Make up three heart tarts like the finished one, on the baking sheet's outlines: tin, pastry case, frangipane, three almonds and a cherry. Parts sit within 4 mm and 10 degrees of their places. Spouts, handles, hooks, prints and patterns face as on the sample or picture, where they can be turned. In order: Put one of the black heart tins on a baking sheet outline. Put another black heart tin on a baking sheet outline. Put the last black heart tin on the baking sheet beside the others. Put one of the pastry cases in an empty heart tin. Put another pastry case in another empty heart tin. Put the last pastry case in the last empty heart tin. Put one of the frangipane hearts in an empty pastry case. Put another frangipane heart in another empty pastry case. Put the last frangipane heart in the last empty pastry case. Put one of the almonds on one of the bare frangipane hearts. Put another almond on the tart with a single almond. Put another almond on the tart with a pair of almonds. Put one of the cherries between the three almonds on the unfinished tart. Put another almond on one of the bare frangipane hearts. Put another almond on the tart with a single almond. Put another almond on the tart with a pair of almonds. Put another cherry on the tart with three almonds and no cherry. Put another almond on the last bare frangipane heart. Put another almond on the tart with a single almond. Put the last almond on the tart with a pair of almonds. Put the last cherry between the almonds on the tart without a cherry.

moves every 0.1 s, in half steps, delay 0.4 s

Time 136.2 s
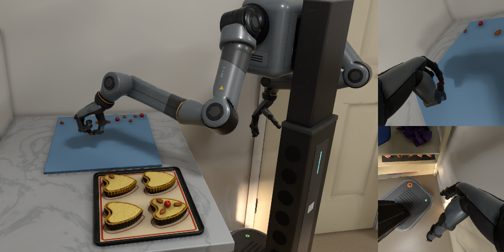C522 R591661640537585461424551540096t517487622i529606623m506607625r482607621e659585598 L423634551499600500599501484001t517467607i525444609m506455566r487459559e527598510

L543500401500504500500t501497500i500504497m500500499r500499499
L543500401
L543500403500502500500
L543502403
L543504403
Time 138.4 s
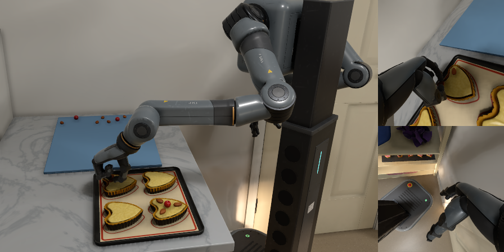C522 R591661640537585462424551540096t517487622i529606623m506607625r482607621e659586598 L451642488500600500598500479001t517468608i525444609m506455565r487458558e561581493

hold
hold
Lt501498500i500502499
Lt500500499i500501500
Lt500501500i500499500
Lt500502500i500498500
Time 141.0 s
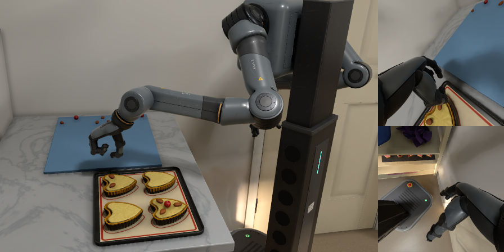C522 R591661640537585462424551540096t517487622i529606623m506607625r482607621e659586598 L441634518500600500598500481011t518473608i526434609m506457575r487460566e552590499

L467502606500496500500
L467500606500496500500
L468500607500496500500
L468500607500496500500
L468500607500496500500
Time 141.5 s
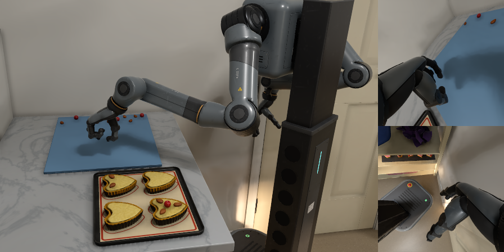C522 R591661640537585462424551540096t517487622i529606623m506607625r482607621e659586598 L433634547500600500599500485011t518473608i526434609m506457575r487460566e538600511

L468500607500496500500
L468502607500496500500
L468502607501496503500
L469504605
L467508604500498500500
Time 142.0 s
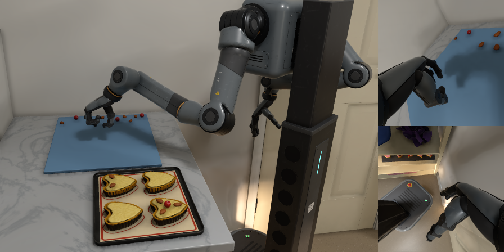C522 R591661640537585462424551540096t517487622i529606623m506607625r482607621e659586598 L424634575501600500599499489011t518473608i526434609m506457575r487460566e521606528

L472514595500498500500
L477522579
L484528554502498501500
L493526530
L498518510
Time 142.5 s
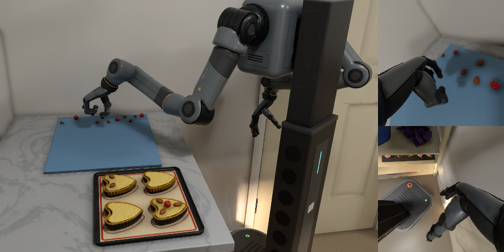C522 R591661640537585462424551540096t517487622i529606623m506607625r482607621e659586598 L416635601500600500600500492011t518473608i526434609m506457575r487460566e510606544

hold
hold
hold
hold
hold
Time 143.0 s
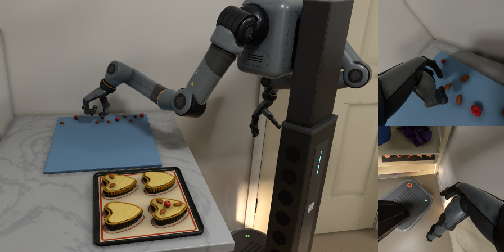C522 R591661640537585462424551540096t517487622i529606623m506607625r482607621e659586598 L412641614500600500600500493011t518473608i526434609m506457575r487460566e505604554

L500508500
L500518500
L501528498
L501532498
L501526498
L500516500
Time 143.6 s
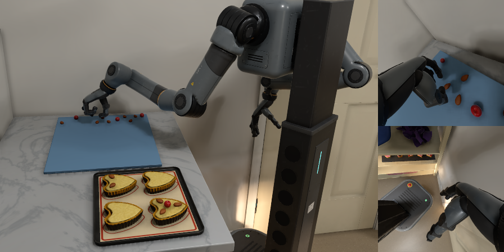C522 R591661640537585462424551540096t517487622i529606623m506607625r482607621e659586598 L412643614500600500600500493011t518473608i526434609m506457575r487460566e506604554

hold
hold
hold
Lt500495500i500505500
hold
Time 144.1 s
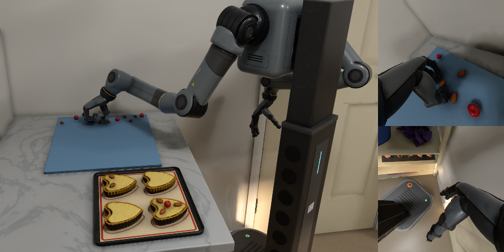C522 R591661640537585462424551540096t517487622i529606623m506607625r482607621e659586598 L412649614500600500600500493011t518473608i526434609m506457575r487460566e506605554

Li500505500
Li500505500
Li500505500
Lt500499500i500505500
Lt500501500i500501500
Lt500498498i500501498m500500498r500499499
Lt500497498i500502498m500500497r500500497
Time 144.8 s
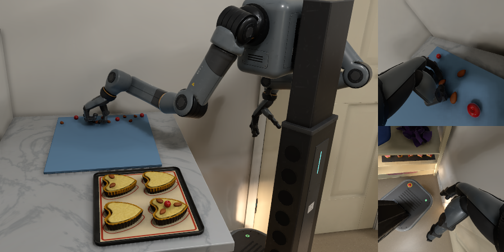C522 R591661640537585462424551540096t517487622i529606623m506607625r482607621e659586598 L412649614500600500600500493003t518469608i525440609m506457575r487460566e506605554

Lt501495498i500504498m500500497
Lt501496499m500500497r500500497
Lm500500497r500500497
Lm500500497r500500497
Li500504499m500500497r500500497
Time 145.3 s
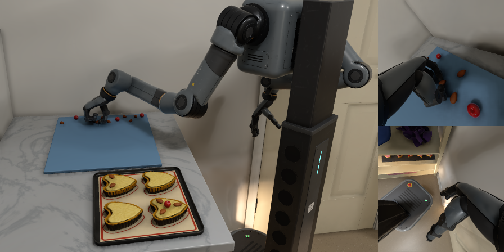C522 R591661640537585462424551540096t517487622i529606623m506607625r482607621e659586598 L412649614500600500600500493001t517468607i525444608m506456573r487460565e506605554

Lm500500497
L500494500
L500486500m500499498r500499499
L502468496
L504448491
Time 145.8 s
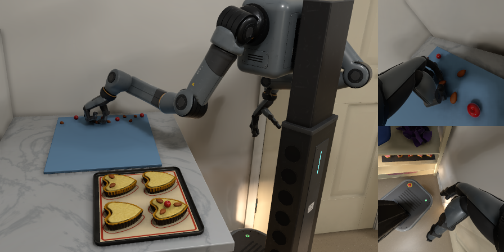C522 R591661640537585462424551540096t517487622i529606623m506607625r482607621e659586598 L412649614500600500600500493001t517467607i525444609m506456569r487460560e506605554

L512442468500504500500t501496499m500500499r500499499e503502466
L525450437500508500500
L534466412500512500500
L539480401500516500500
L540492399498520499500
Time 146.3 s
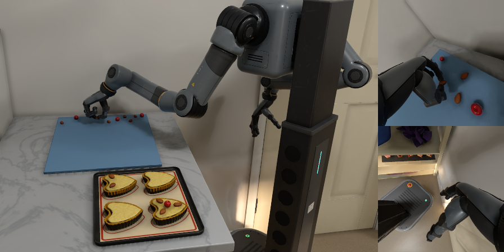C522 R591661640537585461424551540096t517487622i529606623m506607625r482607621e659586598 L413640613500600501600500492001t517468607i525444609m506455566r487459559e507605551

L540498399499526497500
L538500399501530498500
L538500399500532500500
L541500398500534500500
L540500399501536498500
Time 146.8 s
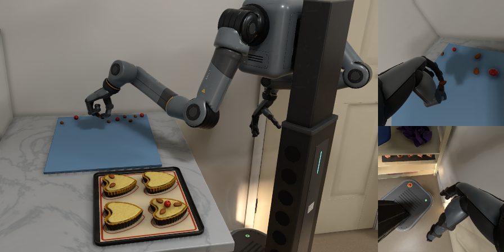C522 R591661640537585461424551540096t517487622i529606623m506607625r482607621e659586598 L422634588500600500598500478001t517467607i525444609m506456565r487458558e519606528

L540498399501536498500
L540498399500536500500
L540500399500538500500
L539500401501538498500
L540500399501536498500
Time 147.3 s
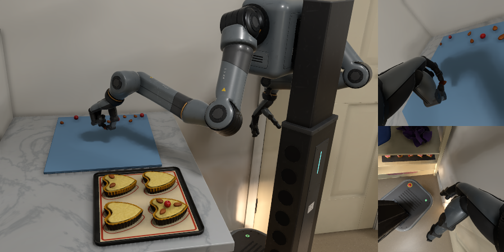C522 R591661640537585461424551540096t517487622i529606623m506607625r482607621e659586598 L433634561500600500586500448001t517467607i525444609m506456565r487458558e534595504

L540500399501536498500
L540500399500536500500
L541500402500534500500
L541502402501530498500
L539504401501524498500
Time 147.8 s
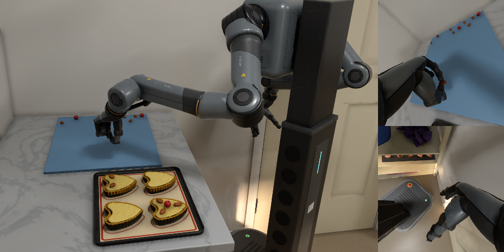C522 R591661640537585461424551540096t517487622i529606623m506607625r482607621e659586598 L444634534500600500563500422001t517467607i525444609m506456565r487458558e544579490

L536508409500520500500
L531514424500516500500
L523518445499512497500
L512518468499508497500
L506514487498504499500
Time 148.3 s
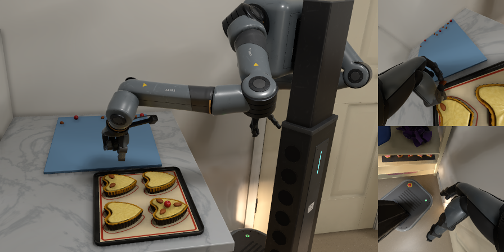C522 R591661640537585461424551540096t517487622i529606623m506607625r482607621e659586598 L454635509500600500541500409001t517467607i525444609m506456565r487458558e549574486

L502508496
hold
hold
Lt501497499i499504497
hold
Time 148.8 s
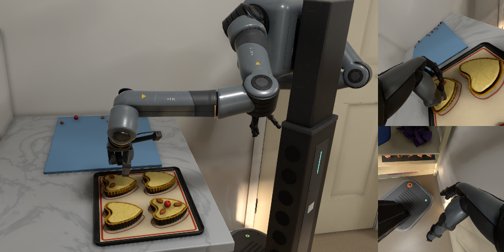C522 R591661640537585462424551540096t517487622i529606623m506607625r482607621e660586598 L459639497500600500532500405001t517467607i525444609m506456565r487458558e549573486

hold
L502506501500498500500
L502514501500496500500
L500522500500496500500
L500524500
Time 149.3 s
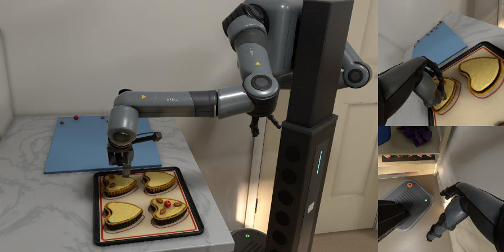C522 R591661640537585462424551540096t517487622i529606623m506607625r482607621e660586598 L459639496500600500532500405001t517467607i525444609m506456565r487458558e549573486

L500520500
L500512500
hold
hold
L500500500
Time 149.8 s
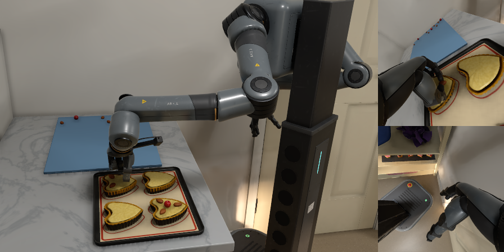C522 R591661640537585462424551540096t517487622i529606623m506607625r482607621e660586598 L459644497500600500534500406001t517468607i525444609m506456565r487458558e549575487

hold
Lt501497499i500503498
Lt500499500i500501500
Lt500501500i500499500
Lt500502500i500499500
Lt500502500i500498500
Lt500503500i500497500
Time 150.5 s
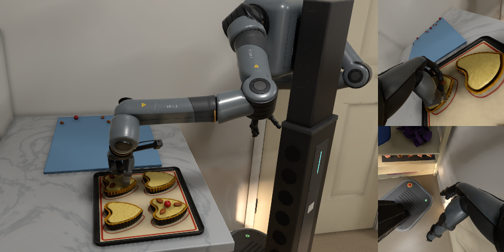C522 R591661640537585462424551540096t517487622i529606623m506607625r482607621e660586598 L459645496500600500534500406001t517468607i525444609m506456565r487458558e548576487

Lt500505501i501493500m500500502r500500501
Lt501504500i501493500m500501505r500501505
Lt500502500m500501507r500501505
Lm500500506r500501505
L500498500i500499500m500500504r500501504
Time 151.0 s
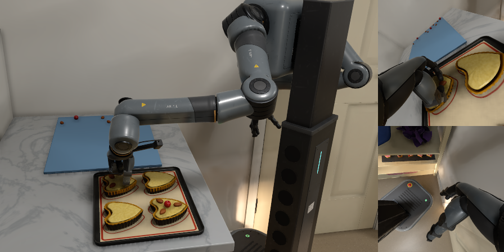C522 R591661640537585462424551540096t517487622i529606623m506607625r482607621e660586598 L459645496500600500534500406005t517470608i525442609m506456565r487458558e548576487

L500490500m500500503
L501478503r500500502
L501464518
L498454537
L498460565
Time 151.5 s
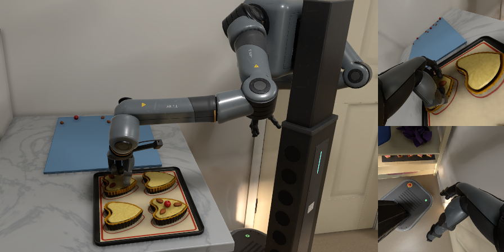C522 R591661640537585462424551540096t517487622i529606623m506607625r482607621e660586598 L459645496500600500534500406011t517474608i526435609m506457573r487460565e549575487

L497474591
L495488606
L494496609
L495500610
L498502609502498501500
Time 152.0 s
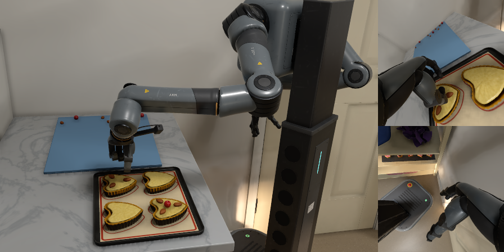C522 R591661640537585462424551540096t517487622i529606623m506607625r482607621e659586598 L459635507500600499534499406011t517474608i526435609m506457575r487460566e551573486

L498500609
L496500608
L497500607500500500500
L497500607
L496500608
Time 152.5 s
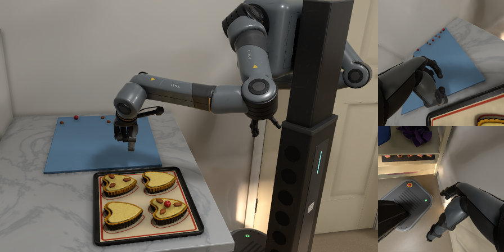C522 R591661640537585462424551540096t517487622i529606623m506607625r482607621e660586598 L458634536500600500535500406011t517474608i526435609m506457575r487460566e548577488

L495500610
L496500608
L497500607
L497500607
L496500608
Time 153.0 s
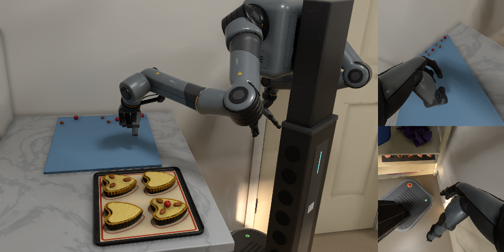C522 R591661640537585462424551540096t517487622i529606623m506607625r482607621e660586598 L457634565500600500535499406011t517474608i526435609m506457575r487460566e536585494

L496500608
L498500609502498501500
L499500607
L499502607
L497506607500500500500
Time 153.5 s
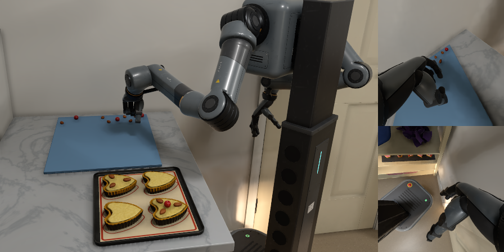C522 R591661640537585462424551540096t517487622i529606623m506607625r482607621e660586598 L456634594500600499535500406011t517474608i526435609m506457575r487460566e520594507

L496510604
L497514591
L499520570
L500522542
L501520518
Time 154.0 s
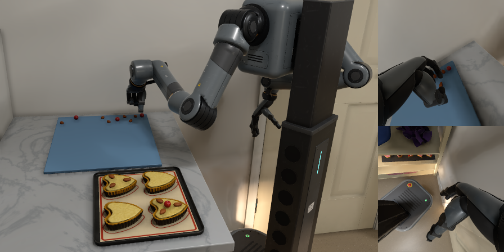C522 R591661640537585462424551540096t517487622i529606623m506607625r482607621e660586598 L455635623500600499536499407011t517474608i526435609m506457575r487460566e508601528

L500512504
hold
L500500500
hold
hold
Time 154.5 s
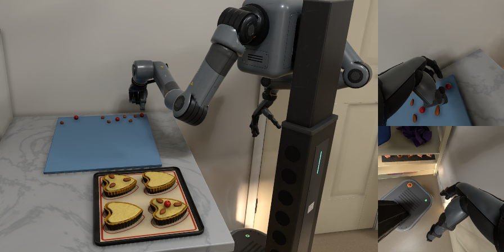C522 R591661640537585462424551540096t517487622i529606623m506607625r482607621e660586598 L454640637500600499536499407011t517474608i526435609m506457575r487460566e506603537

hold
L498508499
L498518499
L501528498
L502532501
L502526501
L500516500
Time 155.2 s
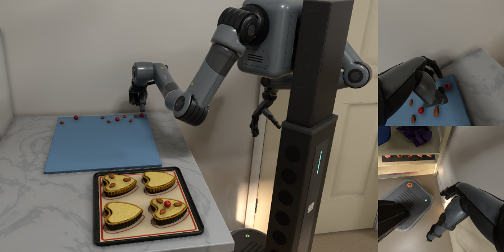C522 R591661640537585462424551540096t517487622i529606623m506607625r482607621e660586598 L454641637500600500536500407011t517474608i526435609m506457575r487460566e506603537

L501508498
hold
hold
hold
Lt500495500i499505500
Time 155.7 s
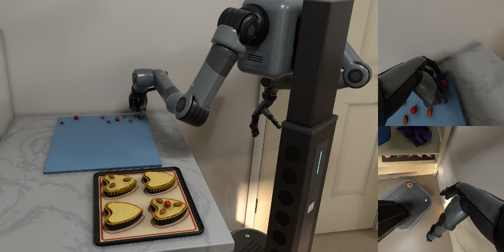C522 R591661640537585462424551540096t517487622i529606623m506607625r482607621e660586598 L454648637500600500536500407011t517474608i526435609m506457575r487460566e508604537

hold
Li499505500
Li499505500
Lt500501500i500501500
Lt501501499i500502498m500500499r500500499
Lm500500497r500500497
Lt501497499i500503499
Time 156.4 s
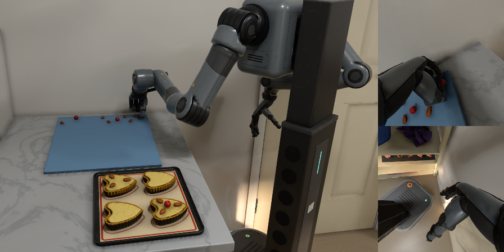C522 R591661640537585462424551540096t517487622i529606623m506607625r482607621e660586598 L454648637500600500536500407004t517469608i525440609m506457575r487460566e508604537

Lt500497499m500500497r500500497
Lm500500497
Lr500499498
hold
hold
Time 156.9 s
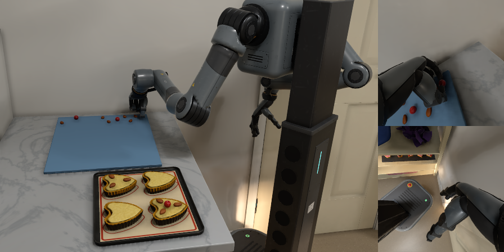C522 R591661640537585462424551540096t517487622i529606623m506607625r482607621e660586598 L454648637500600500536500407005t518470607i525442608m506457572r487459564e508604537

hold
hold
L500490500
L498476499
L500456491t500498500i500503499e498498495
L500444476
